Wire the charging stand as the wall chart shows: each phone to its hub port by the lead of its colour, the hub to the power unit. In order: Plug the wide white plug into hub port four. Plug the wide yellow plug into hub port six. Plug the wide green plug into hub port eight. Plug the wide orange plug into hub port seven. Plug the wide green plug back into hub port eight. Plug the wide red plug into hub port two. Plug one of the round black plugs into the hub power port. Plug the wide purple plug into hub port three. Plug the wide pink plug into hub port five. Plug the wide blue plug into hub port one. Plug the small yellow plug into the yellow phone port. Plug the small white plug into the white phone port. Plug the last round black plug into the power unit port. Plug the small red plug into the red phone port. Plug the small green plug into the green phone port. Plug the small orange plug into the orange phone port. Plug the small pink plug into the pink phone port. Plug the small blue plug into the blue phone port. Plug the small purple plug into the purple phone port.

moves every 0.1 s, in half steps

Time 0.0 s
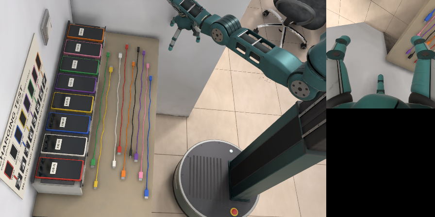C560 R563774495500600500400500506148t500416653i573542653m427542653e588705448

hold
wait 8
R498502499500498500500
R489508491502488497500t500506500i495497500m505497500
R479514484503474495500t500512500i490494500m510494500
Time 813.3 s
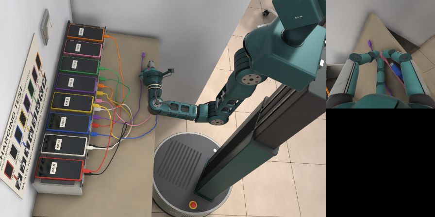C560 R531804467490553585506585448009t500489651i512507652m488507651e603782403

hold
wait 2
R501516503
R501512503
R501506503
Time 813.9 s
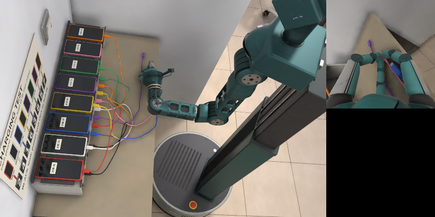C560 R531804467490553584506585447006t500493649i511507652m488507651e603782403

R501502503
R501496503
R502492501
R500486500
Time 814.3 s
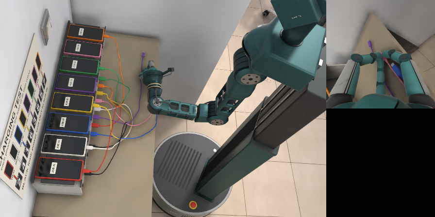C560 R531803467491554584506584447006t500493649i511507652m488507651e603782403

R500472500
R500462500
R500474500
hold
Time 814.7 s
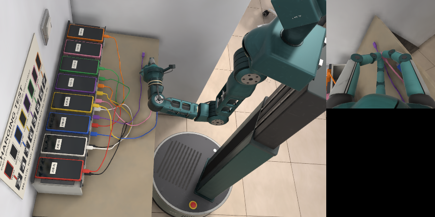C560 R531798467491554584506584447006t500494649i511507652m488507651e603782403

R500498500
hold
R500500500
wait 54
R500476500
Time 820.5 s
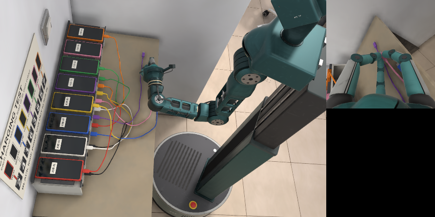C560 R531797467491553584506584447006t500494649i511507652m488507651e603782403

R498452496500498500500
R487446475502486501500
R478450453503472502500
R470450436503460502500
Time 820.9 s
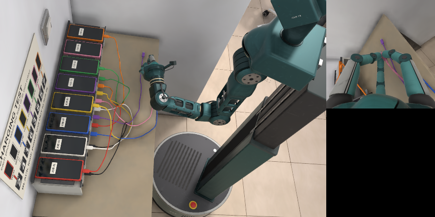C560 R528787462482553583511585449006t500494649i511507652m488507651e606782403

R464450430505454503500
R460452429507452504500
R456452431507450507500
R448452436506450509500
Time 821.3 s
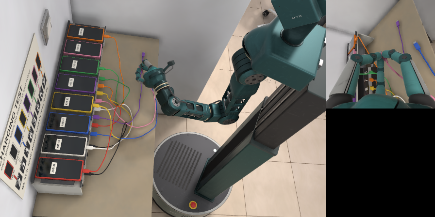C560 R519776447453548574525588459006t500494649i511507652m488507651e614782405

R442454442508450510500
R437460450510450511500
R436466459511450512500
R441478467512452510500
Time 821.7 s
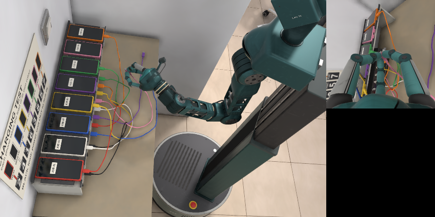C560 R505767435426539555530592475006t500494649i511507652m488507651e616781405

R449492472509454508500
R459508476507456504500
R466518476506458502500
R471530474503458499500
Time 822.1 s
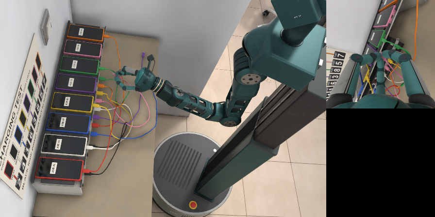C560 R495768428411534531533594491006t500494649i511507652m488507651e616781402

R474536474497458498500
R476544478495462497500
R479548481496470495500
R479548491498482496500
